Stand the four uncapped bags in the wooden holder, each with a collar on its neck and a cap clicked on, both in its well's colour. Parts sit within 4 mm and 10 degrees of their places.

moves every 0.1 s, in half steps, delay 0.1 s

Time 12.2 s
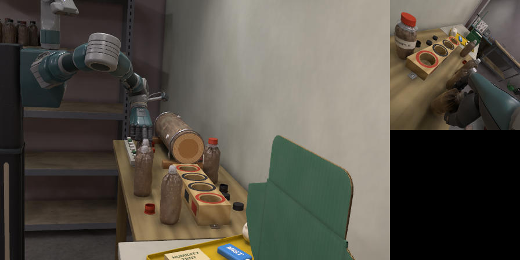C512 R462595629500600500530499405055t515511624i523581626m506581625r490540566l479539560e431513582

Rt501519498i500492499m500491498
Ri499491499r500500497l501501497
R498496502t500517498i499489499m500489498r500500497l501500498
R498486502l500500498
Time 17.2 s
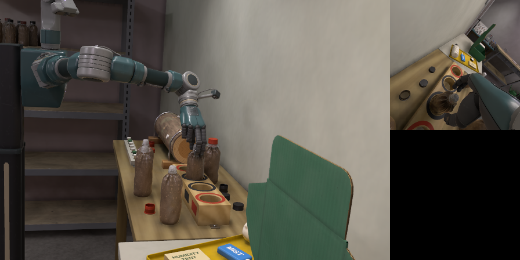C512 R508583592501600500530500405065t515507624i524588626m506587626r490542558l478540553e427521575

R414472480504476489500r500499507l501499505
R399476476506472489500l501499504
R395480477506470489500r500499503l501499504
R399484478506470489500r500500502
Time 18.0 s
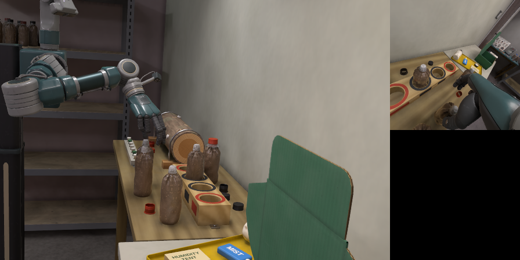C512 R472575582513599510562499421075t515502624i524592626m506592625r490540566l479539560e383546555

R477512496
R490512500500498500500
R496508501
hold
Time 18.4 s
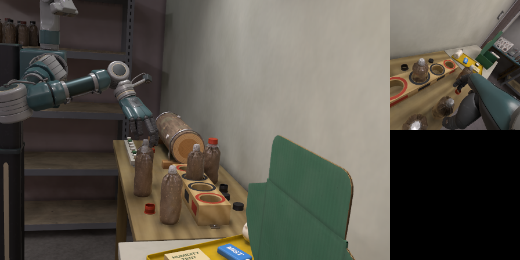C512 R468577581514598511564500423075t515502624i524592626m506592625r490540566l479539560e375552555

R498500502
hold
R500502502t500503500i500498500m500497500
R500516500t500505500i500496500m500495500
R499532496t500505500i500496500e486512502
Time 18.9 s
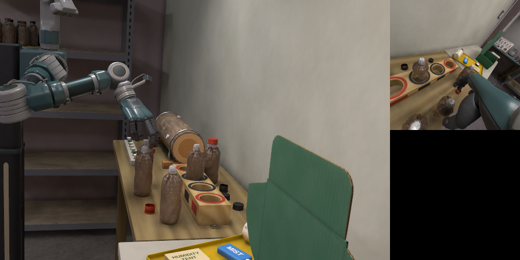C512 R468578581514599511564500423073t515503624i524591626m506591625r490540566l479539560e374552555

R498544498t500505500i500496500m500495500e487516504
R498546500t500505500i500496500m500495500
R498546502t500505500i500496500m500495500
R498542502t500505500i500496500m500495500
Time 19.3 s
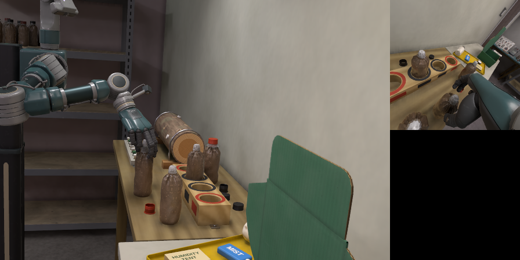C512 R468588580513599511564500423060t515509624i524585626m506584626r490540566l479539560e372554555

R498532502t500504500i500495500m500495500
R498524502t500504500i500495500m500495500
R498514502t500499500i500495500m501500500
Rt500504500i500499500m500498499
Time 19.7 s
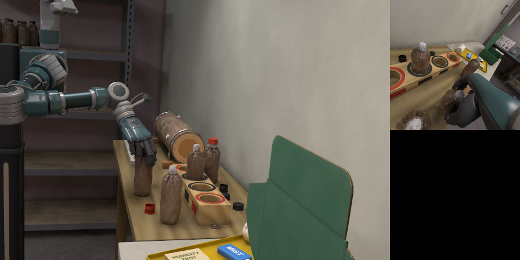C512 R468594580514599510564499423053t515512624i524581626m506580626r490540566l479539560e371553555

R498500502t501512499i500497500m500495499r500500497l500501498
Rt501519498i499494499m500492498l501500497
Ri499493499r500500497l501501497
Rt501518497i499490499m500490498r500500497l501501497
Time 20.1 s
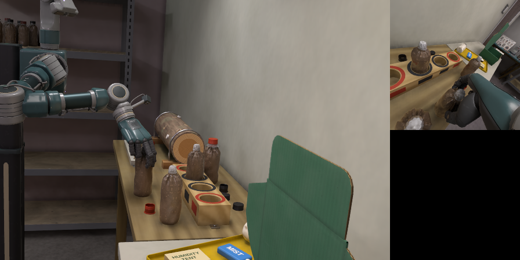C512 R468594580513599511564500423050t515515624i524580625m506580625r490540564l479539557e371553555

Rr500500497
Rr500500497l500500498
Rr500500497l500500498
hold
Rr500501497l500501498
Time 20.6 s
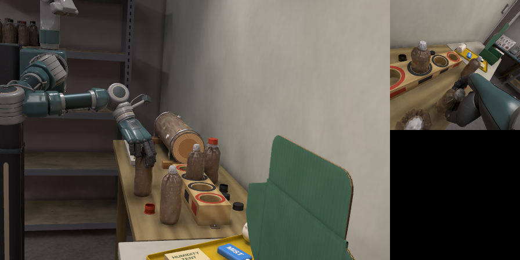C512 R468595580513599511564500423046t515517624i523578625m507578625r490540559l479540554e371553555

R500498502
hold
Rr500501499l500501499
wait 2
R498488502r500501499
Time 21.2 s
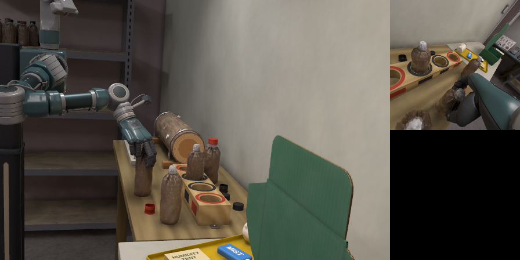C512 R469594580513599511564500423045t515517624i523578625m507577625r490542557l478542551e371553555

R500476500500502500500
R508460497500506500500
R520450487500510500500
R540446473500520500500
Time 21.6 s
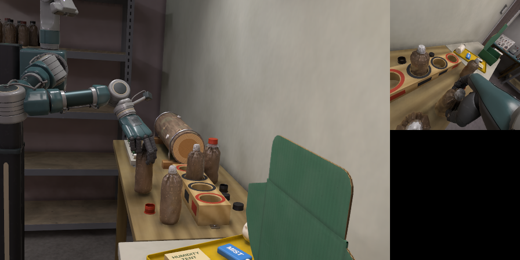C512 R469590580514599510562500422045t515517624i523578625m507577625r490543556l478542551e373552555

R558450460500530500500
R571458452500534500500
R577468447500536502500
R577476447498536500500
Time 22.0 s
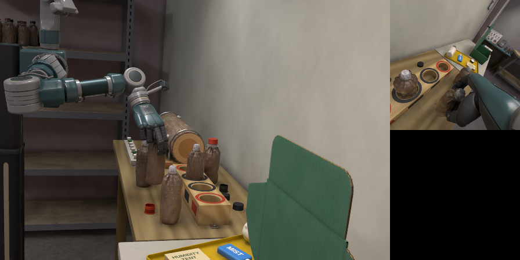C512 R481580572515598508547500412045t515517624i523578625m507577625r490543556l478542551e385543555

R577480447498536500500
R576484445498536500500
R578484443498536498500
R578486443498534498500
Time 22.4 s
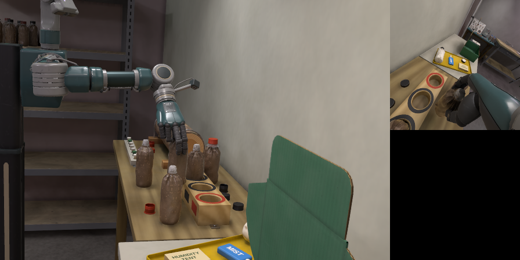C512 R498576560516599504522500402045t515517624i523578625m507577625r490543556l478542551e403531559

R574488445498534500500
R565492453500530500500
R554494461498522498500
R539498467498514498500
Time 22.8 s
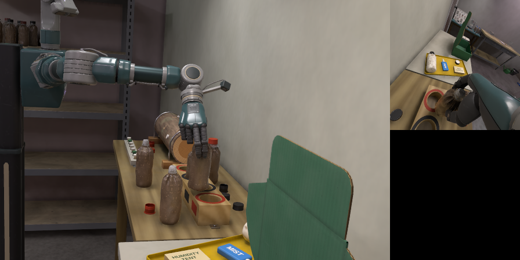C512 R514574549516599500498500400045t515517624i523578625m507577625r490543556l478542551e421524570

R526502475498508498500
R514508488
R503508495
R498504500500500500500
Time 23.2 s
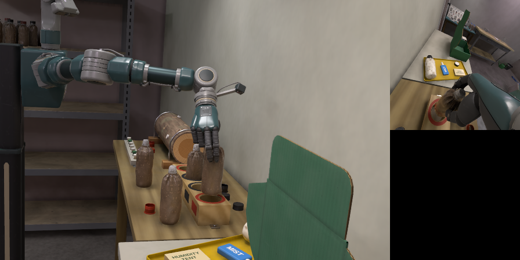C512 R521575544517599498491500400045t515517624i523578625m507577625r490543556l478542551e430524577

hold
hold
hold
Rt500514498
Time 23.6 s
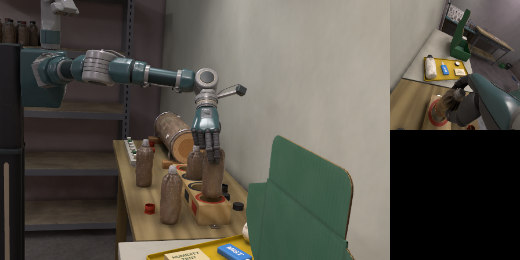C512 R522576544517599498491500400045t515517624i523578625m507577625r490543556l478542551e430524578

R494498501
R492498501
hold
hold
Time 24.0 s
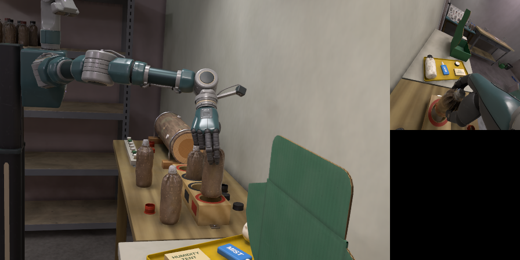C512 R521576544517599498491500400045t514517624i523577625m507577625r490543556l478542551e430524578

hold
R495504509500502498500
R496512515
R496520513
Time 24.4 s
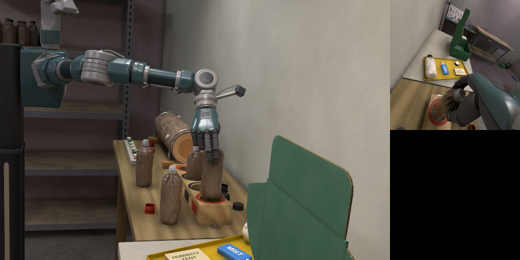C512 R521577545517598498490500400045t514517624i523577625m507577625r490543556l478542551e430524577

R495524507
R494532503
R496540501
R496542501
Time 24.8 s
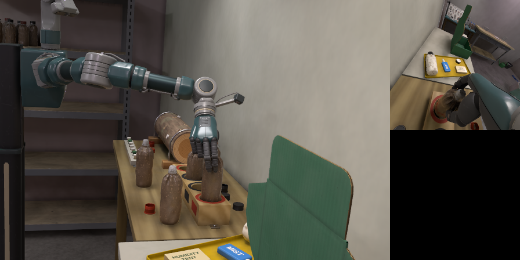C512 R521584545517598498490500400045t514517624i523577625m507577625r490543556l478542551e430526577

R496536503
R496526503
R494518503
hold
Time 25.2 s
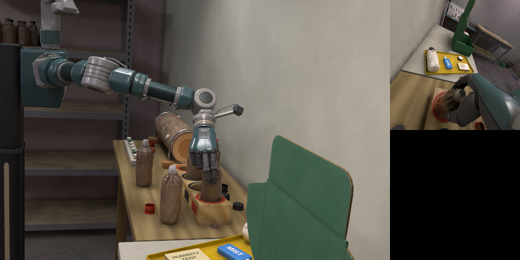C512 R521592545517598498490500400045t514517624i523577625m507577625r490543556l478542551e431529578

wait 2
Rt502515498i500493499
Rt501511498i500495499m499494499
Rt500504500i500498500m500498500
Rt500499500i500501500m500501500
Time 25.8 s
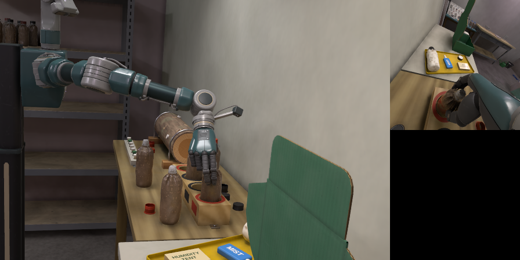C512 R521592545517598498490500400046t514516624i524578625m506577625r490543556l478542551e431530578

R496496501t500499500i500501500m500501500
R498494500t500499500i500502500m500502500
R498484502t500499500i500502500m500502500
R496470503t500495500i499506500m500506500r500499501l500499501
R492452503502502500500t501488500i500510500m500511500r500497503l500500503
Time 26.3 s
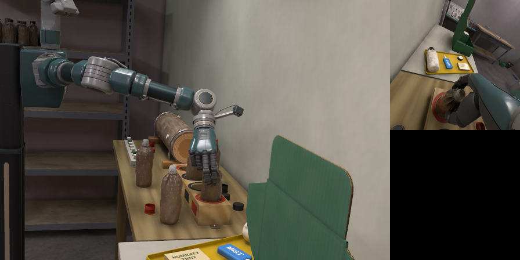C512 R521591545517598498490500400052t514513624i524580625m506580625r490543556l478542551e431529578

R490438500502508502500t501488500i500510500m500511500r500498506l501498505
R479436493503518506500t501493500m500507500r500500505l500499503
R466440487504528510500r500500503l501498504
R448456480504532512500r500500502
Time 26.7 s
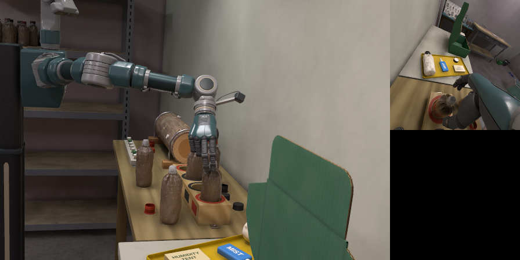C512 R519580544516599499484501401074t515502624i524591625m506592625r490540561l478540556e431526578

R437472474504534512500r500500502l501499503
R430488471502534510500r500500502
R428496471504532510500r500500502
R433502472504530510500r500500502
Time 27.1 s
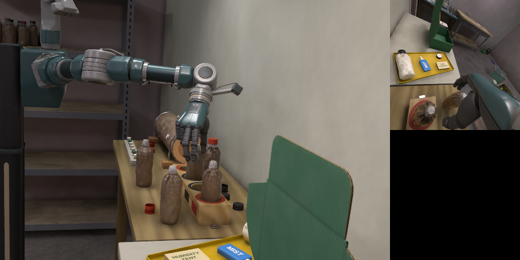C512 R508574539508600498461502408075t515502624i524591625m506592625r490541564l479539559e429524577

R441504475504528510500
R455510483501520508500
R466514491501512506500
R479514495
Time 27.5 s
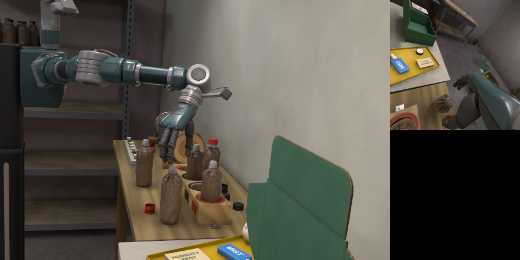C512 R496575533502600500444501417075t515502624i524591625m506592625r490540566l479539559e426525574

R490512500e503500504
R494506503
hold
hold
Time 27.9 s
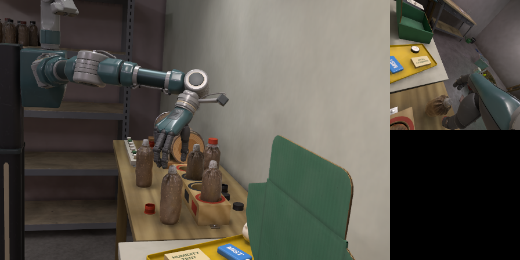C512 R494578533500600500442500419075t515502624i524591625m506592625r490540566l479539559e425525573

hold
R496520503t500505500i500495500m500495500
R497544505500500498500
R497560505t500505500i500495500m500495500
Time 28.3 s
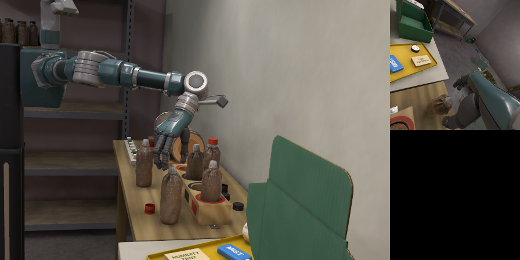C512 R494581533500600500442500419070t515504624i524589625m506590625r490540566l479539559e426525573

R496562503t500505500i500495500m500495500
R496550503t500505500i500495500m500495500
R496534503t500504500i500495500m500495500
R496516503t500504500i500495500m500495500
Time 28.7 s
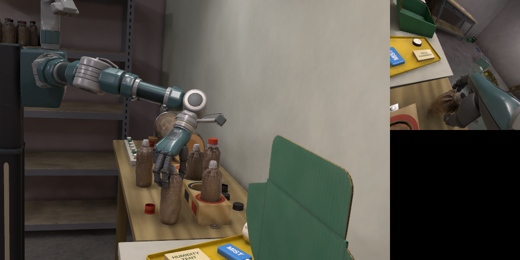C512 R494593533501600500442500419058t515510624i524583625m506583625r490540566l479539559e426530573

Rt500504500i500495500m500495500
Rt500499500i500501500m500495500
Rt500503500i500499500m500499500
Rt500510499i500496499m500497499r500500498l500501499
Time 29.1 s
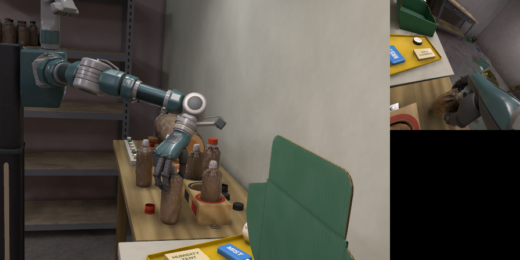C512 R494594533501600500442500419054t515510624i524581626m506579626r490540566l479539559e427531574

Rt501518498i499492499m500494498r500500497l500500497
Rt501518498i499492499m500492498l501500497
Rt501518498i499490499m500491498r500500497l501501497
R494496503m500490498r500500497l501501498
R496488503i499490499l500500498
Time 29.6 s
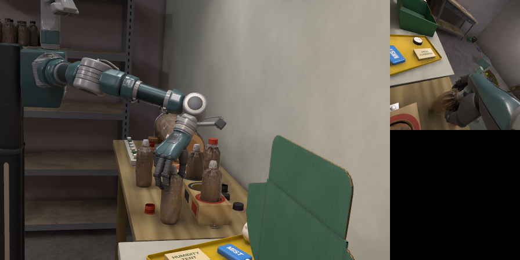C512 R494594533501600500442500418049t515514624i523579625m506578625r491540563l479539556e427531574

R496474503500498500500t501517497r499500497l500500498
R497456505500494500500
R497438507500490500500i500492499r500501497l500501498
R502420512500486500500
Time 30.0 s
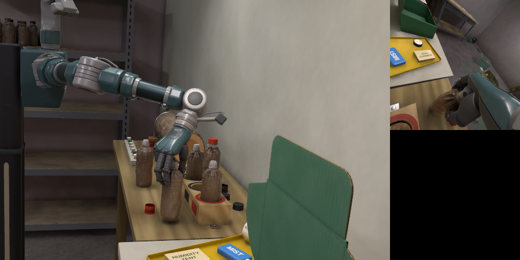C512 R494590533501600500444500417046t515516624i523577625m507577625r490540559l479540553e425529573

R507408519500480500500
R513404532500478500500t501515498r500501498l500501499
R521408543500476500500
R532424560500476500500
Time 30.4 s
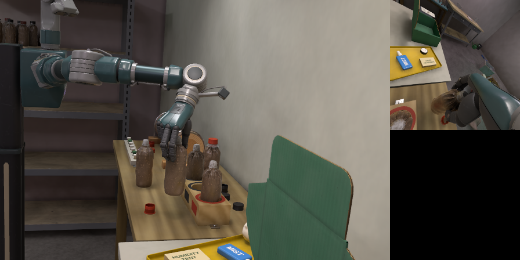C512 R496572536501600500455500411045t515516624i524577625m507577625r490541557l479541552e422523571

R542444572500476500500r499501499
R548470583500476500500
R549492587500476500500e534484535
R546516586500478500500
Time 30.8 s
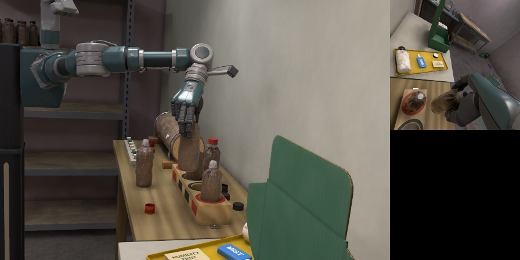C512 R504560550500600500471500404045t515516624i524577625m507576625r490542556l478541551e427518576

R543530578500478498500
R532544558500482498500
R518550538500486500500
R507548519500492500500
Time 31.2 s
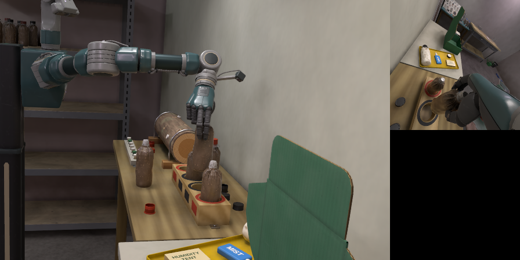C512 R514566566500600500486500401045t515516624i524577625m507576625r490543556l478541551e432518581

R500538510
R497526505500498498500
R496514503
R496506501
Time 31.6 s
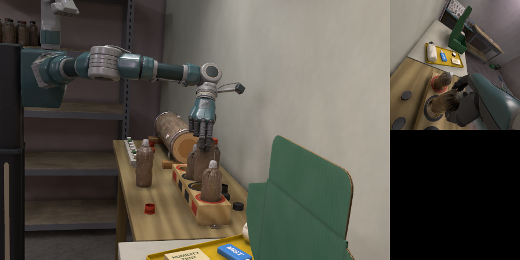C512 R515575569500600500490500400045t515516624i524577625m507576625r490543556l478541551e433521582

hold
hold
R496496503
hold
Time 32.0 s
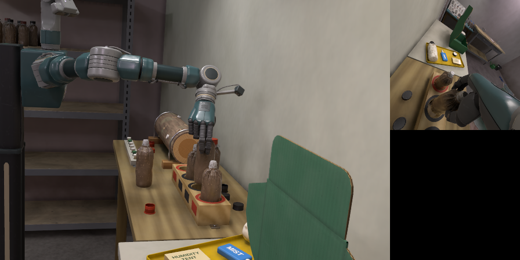C512 R515576569501600500490500400045t515516624i524577625m507576625r490543556l478541551e433521581

hold
R495504505502498500500
R495512505
R494522503
R496526503
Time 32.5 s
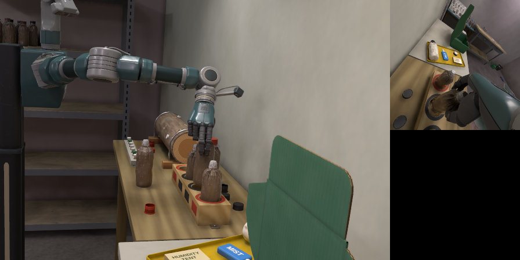C512 R515578569501600501491501400045t515516624i524577625m507576625r490543556l478541551e433522581

R496534503
R496540501
R496540501
R496536501
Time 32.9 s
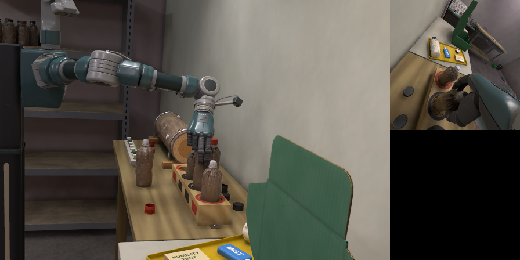C512 R515586569501600501491501400045t515516624i524577625m507576625r490543556l478541551e433525581

R496528503500500500500
R496520503
hold
hold
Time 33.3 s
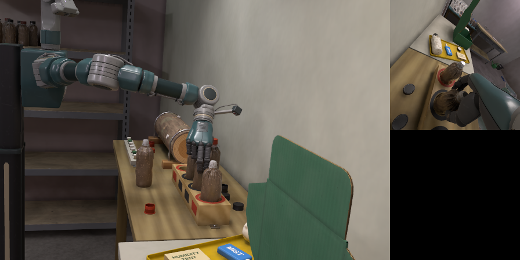C512 R515592569500600501491501400045t515516624i524577625m507576625r490543556l478541551e434527581

R496498501
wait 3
Rt501508499i500496499m500496499
R496496503t501500500i500499500m500499500
Rt500499500i500501500m500501500
R498492502t500499500i500502500m500502500
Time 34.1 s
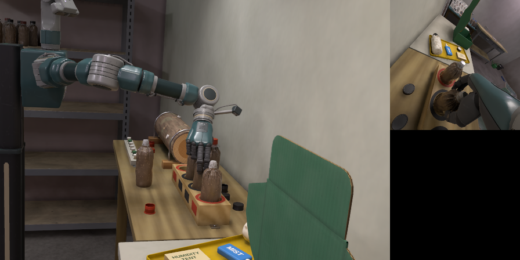C512 R515592569500600501491501400048t516514624i524577625m507577625r490543556l478541551e434527581

R498482502t500499500i500502500m500503500
R496468503t500498500i500503500m500503500
R494450503t499492500i500508500m500508500r500500503l500500502
R493436505500496500500t499488500i500512500m500512500r500499503l500499503
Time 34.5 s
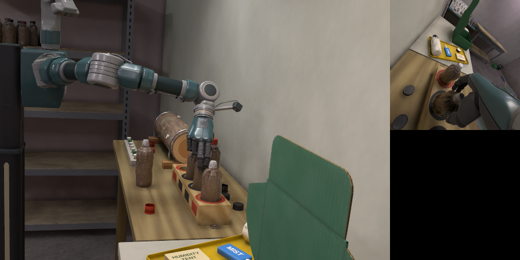C512 R515588569500600501491501400053t516512624i524581625m507581625r490543556l478541551e434526581

R480434515500486500500t500491500r500498507l501498506
R466440526500476500500r500499504e460478466
R451454534500468500500t500499500l500500503e448488456
R446470539500464500500r500500502l500500502e446496456
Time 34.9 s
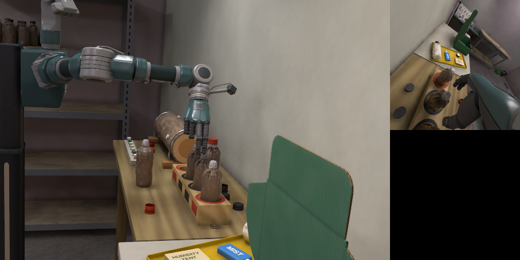C512 R511575572501600501503501400075t515502624i524592625m507592625r490541562l479539557e428522576

R442484542500464500500e444510456
R440488544500464500500r500500502
R441494546500464500500r500500502l501500501
R441496546500464500500
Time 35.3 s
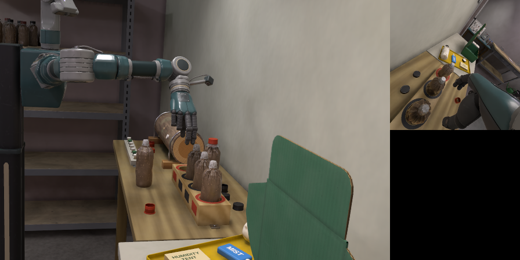C512 R499571581501600500530500404075t515502624i524592625m507592625r490541564l478539559e416523567

R440500544500464500500
R440500544500464500500r500499501
R440502544500464502500
R440504544500464500500
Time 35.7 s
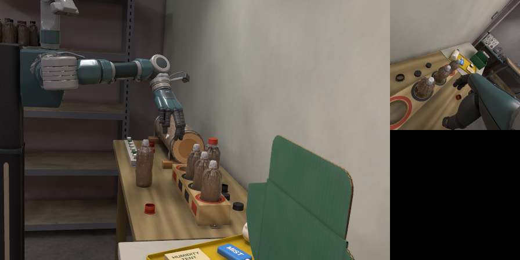C512 R487572589501600500553499415075t515502624i524592625m507592625r490540566l479539559e406528561

R440504544500464500500
R440504544502466500500
R444506542502468500500
R446510539500470500500
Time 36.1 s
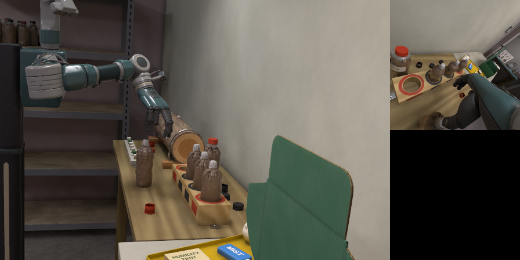C512 R475573598501600500573500432075t515502624i524592625m507592625r490540566l479539559e397535557

R455512534500478502500
R468514526500488502500
R482514515
R491514508
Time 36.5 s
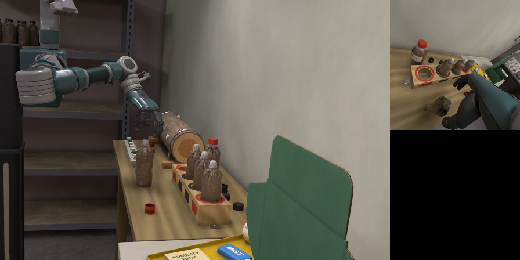C512 R467576604500600500582500442075t515502624i524592625m507592625r490540566l479539559e391538556

hold
hold
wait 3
R500498500
hold
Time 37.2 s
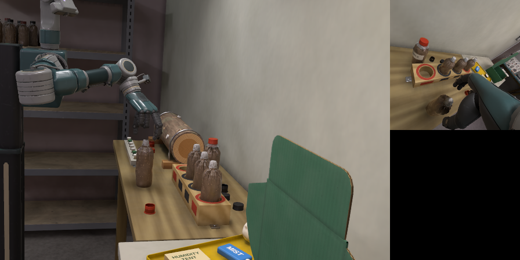C512 R466577604500600500582500442075t515502624i524592625m507592625r490540566l479539559e391539555

hold
hold
R498516498t500505500i500494500m499495500
R497534494
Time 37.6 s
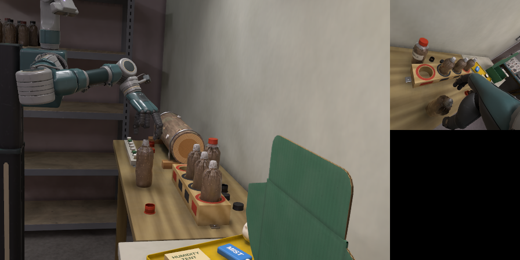C512 R467577604500600500582500442075t515502624i524592625m507592625r490540566l479539559e391539555

R495546497i500494500m500495500
R496548501t500504500i500494500m500495500e490512500
R496546503t500504500i500494500m500495500
R498542502t500504500i500495500m500495500
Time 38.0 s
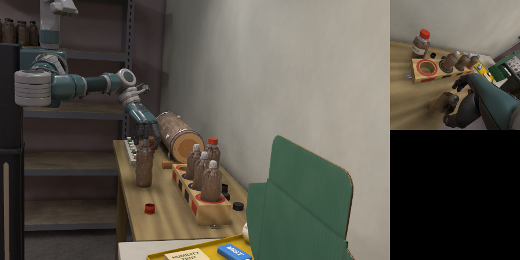C512 R466587603500600500582500442061t515508624i524583625m506585625r490540566l479539559e389540555

R498536500t500504500i500495500m500495500
R498526500t500504500i500495500m500495500
R496512503t500499500i499500500m500495500
R496504503t500503500i499499500m500499500
